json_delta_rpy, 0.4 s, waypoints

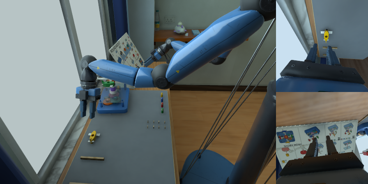R 647 -236 968, 68 33 -66, -44 90 0, 30. L 624 412 998, -9 41 -91, -98 -20 0, 34. Base. Camera 132 819 1502, 41 -73 -55, -88 -47 -4

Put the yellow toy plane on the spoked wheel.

{"right": {"position": {"x": 0.1, "y": -0.2, "z": -0.1}}, "left": {"position": {"x": -24.2, "y": 23.7, "z": -69.0}, "rotation": {"roll": 0.5, "pitch": 0.1, "yaw": 10.9}}, "base": {"forward": 0.0, "left": -0.2, "turn_left": 0.0}}
